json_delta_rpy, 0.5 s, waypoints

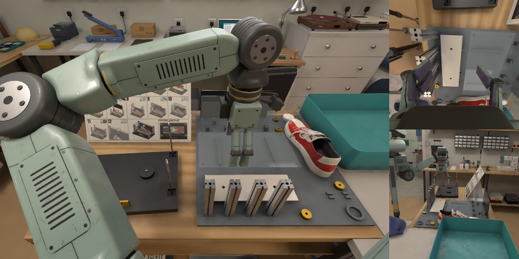R 466 -282 197, 0 0 -100, 90 -44 0, 96. Base. Head -29 41. Camera 230 -40 536, 66 -36 -66, -48 -88 0

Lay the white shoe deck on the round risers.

{"arm": {"position": {"x": -44.4, "y": -60.7, "z": -19.8}, "rotation": {"roll": -0.4, "pitch": 0.1, "yaw": 0.6}}, "base": {"forward": -0.2, "left": -0.4, "turn_left": 0.0}, "head": {"pan": 0.6, "tilt": -0.1}}
